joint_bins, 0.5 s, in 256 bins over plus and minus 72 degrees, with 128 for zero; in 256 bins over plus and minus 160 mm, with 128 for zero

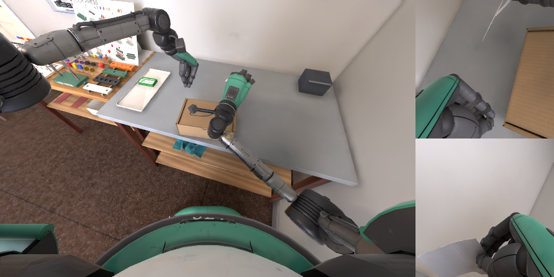R joints 22 12 -45 103 -78 -74 76, 564 -117 986, 80 -44 -42, 38 -18 91, 0, tips 15 44 123, 20 55 125, 4 56 125, -12 51 121, -28 54 109. L joints 96 27 -94 67 98 -62 -15, 606 84 947, -13 18 -98, -59 78 22, 0, tips 15 -42 124, 21 -51 126, 4 -49 125, -12 -51 122, -27 -53 110. Torso joints 266. Base. Head 0 52. Camera 117 0 1306, 53 0 -85, 0 -100 0

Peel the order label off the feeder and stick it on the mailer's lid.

132 119 115 120 121 121 129 0 128 128 128 128 128 128 128 128 128 128 128 128 128 128 128 128 128 128 128 128 128 128 0 128 128 128 128 128 128 128 128 128 128 128 128 128 128 128 128 128 128 128 128 128
